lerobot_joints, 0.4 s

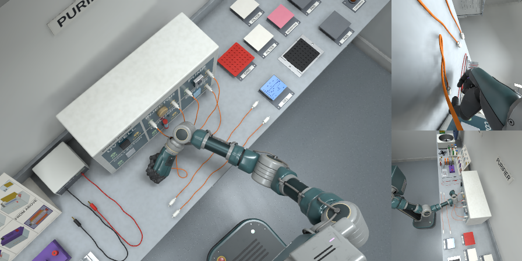R joints 41 5 -34 54 82 -73 -145, 600 113 29, 49 59 -65, -78 63 -1, 14, tips 17 26 106, 17 68 107, 6 43 74, -10 40 66, -21 39 60. Torso joints 795. Base. Camera 292 161 1483, 20 -19 -96, -66 -76 1
{"j1.pos": 40.8, "j2.pos": 4.5, "j3.pos": -34.2, "j4.pos": 53.8, "j5.pos": 82.3, "j6.pos": -73.0, "j7.pos": -145.4, "grip.pos": 15, "thumb_x.pos": 16.9, "thumb_y.pos": 26.4, "thumb_z.pos": 106.1, "index_x.pos": 17.4, "index_y.pos": 67.6, "index_z.pos": 107.4, "middle_x.pos": 6.1, "middle_y.pos": 43.4, "middle_z.pos": 74.3, "ring_x.pos": -9.8, "ring_y.pos": 40.4, "ring_z.pos": 66.5, "little_x.pos": -21.2, "little_y.pos": 38.8, "little_z.pos": 59.7, "t1.pos": 794.7, "forward.pos": 0.0, "left.pos": 0.0, "turn_left.pos": 0.0}

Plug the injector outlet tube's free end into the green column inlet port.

{"j1.pos": 40.6, "j2.pos": 3.8, "j3.pos": -33.6, "j4.pos": 49.0, "j5.pos": 83.1, "j6.pos": -72.6, "j7.pos": -150.7, "grip.pos": 14, "thumb_x.pos": 17.0, "thumb_y.pos": 26.2, "thumb_z.pos": 106.2, "index_x.pos": 17.3, "index_y.pos": 67.7, "index_z.pos": 107.5, "middle_x.pos": 6.1, "middle_y.pos": 43.5, "middle_z.pos": 74.8, "ring_x.pos": -9.9, "ring_y.pos": 39.9, "ring_z.pos": 66.3, "little_x.pos": -20.6, "little_y.pos": 38.7, "little_z.pos": 59.2, "t1.pos": 794.7, "forward.pos": 0.0, "left.pos": 0.0, "turn_left.pos": 0.0}
